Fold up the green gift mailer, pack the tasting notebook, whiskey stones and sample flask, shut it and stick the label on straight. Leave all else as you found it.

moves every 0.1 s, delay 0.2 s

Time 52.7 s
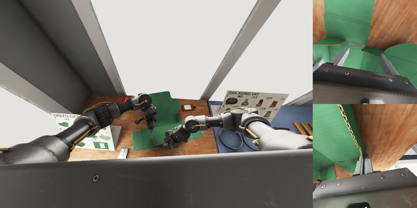C557 R514699293458590492520500402003e602613303 L490690324499600503481497598089e433611307

L504509476e501499501
L504512480e502499501
L504514483e502499501
L502515488e501500500
L501515493497501499500e500501499
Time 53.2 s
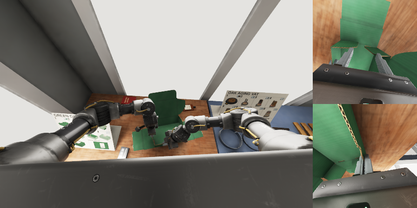C557 R513699294458590492520500402003e602613304 L492691314499600502481497598066e434610309

L499513498e499502499
R500503502499501499500
hold
L498510503
L498509503497500500523
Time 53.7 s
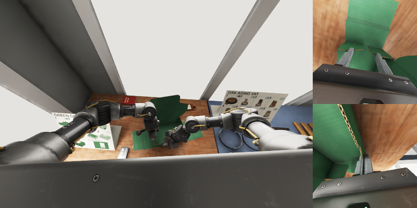C557 R513699294458590493519501402003e602613304 L493693310500600503482497598065e434609310

L499502505497499500500e500494505
L498494508e500484512
L497490518497499499500e498475517
L495492528e498470519
L494497534e500474516
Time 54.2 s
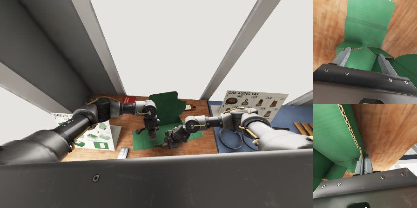C557 R513699293458590492519500402003e602613303 L492690313499600502480498598088e435603313

L494503534e501484510
L496504521
hold
hold
hold
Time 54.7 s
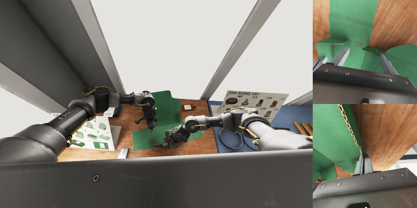C557 R513699293458590492519500402003e602613303 L489690326500600500480500598088e435595318

L500504510
L499510519
L499517518
L499521511
L500511499
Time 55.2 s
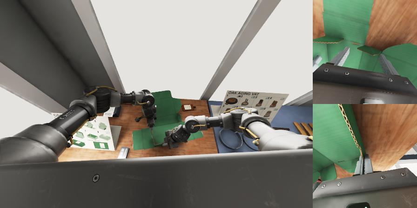C557 R513699294458590492519500402003e602613303 L489694331500600500480500598088e437596318

L502498488
L504490482
L504489478
L504491475
L505494472
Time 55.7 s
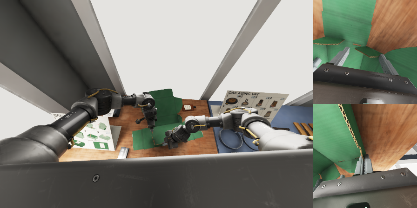C557 R513699294458590492519500402003e602613303 L490694327500600501480499598089e437598317

L505499473
L505502475
L504506477e504506496
L504508481499500500482
L503509488
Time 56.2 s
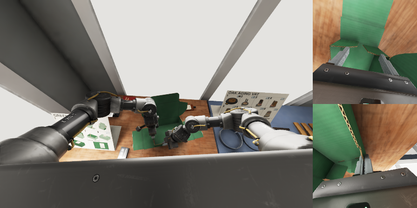C557 R513699294458590492519500402003e602613303 L493692313500600501480499598089e437601315

L501509494
L500506498
hold
hold
hold
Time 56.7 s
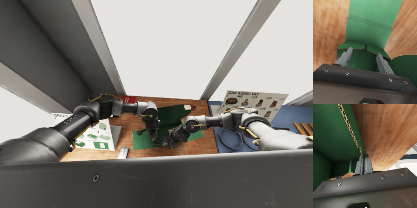C557 R513699294458590492519500402003e602613303 L494694310500600500480500598071e438602314

hold
R502501500500500499516
R506496500
R518479504502497498500e513481510
R531462509504492497500e523467516
R545469515508483494500
R554483521513474490500
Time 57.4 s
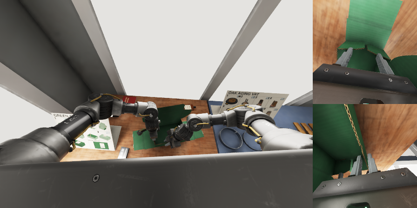C557 R521690296460592493524503403019e607605307 L494694310500600500480500598070e438602314

R557490525515470489500
R557492525515469489482
R558496526515469489500e526472496
R558500528515470489500e527476491
R557506529514472490500e528482484
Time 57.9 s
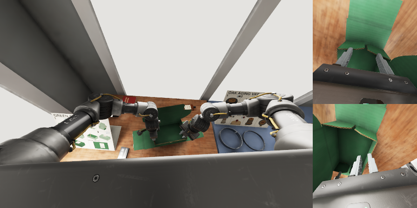C557 R548684307478598502568516428015e619592309 L494694310500600500480500598070e438602314

R557511529514473490500e527487480
R556513529514474490500
R554515529513474490500
R551520528513473491500
R543527525513474492500
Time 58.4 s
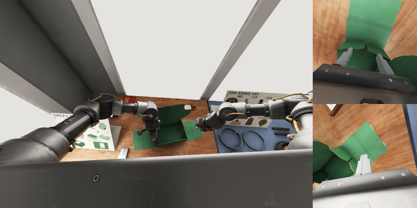C557 R579689323491598520596514476000e634582300 L494694310500600500480500598071e438602314

R527539518512478492500
R510546509509484494500e484528502
R500534504506490497500
R498517502
R498506500501499500500
